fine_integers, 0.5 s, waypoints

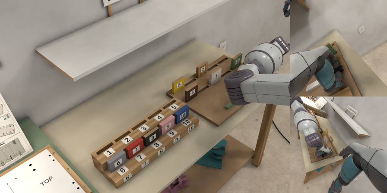R 508 -531 1081, 0 0 -100, 83 55 0, 119, tips 21 -14 152, 30 130 154, 6 130 155. L 624 -335 776, 0 0 -100, -99 12 0, 6, tips 24 -38 133, 27 -75 134, 9 -53 89. Base. Camera 98 1066 1824, 53 -55 -64, -75 -66 -7
50755,-53083,108056,14887,27648,65,11900,2133,-1361,15190,2992,12961,15359,576,13027,15451,62373,-33474,77591,-20816,23516,-34,559,2429,-3795,13254,2696,-7456,13400,880,-5334,8950,0,0,0

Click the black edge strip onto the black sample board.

50747,-53096,108043,15028,27581,33,11900,2124,-1353,15192,2996,12954,15362,572,13023,15453,62371,-33375,79313,-20808,23517,-5,0,2517,-4260,13070,2779,-6965,13312,881,-5336,8181,93,56,7
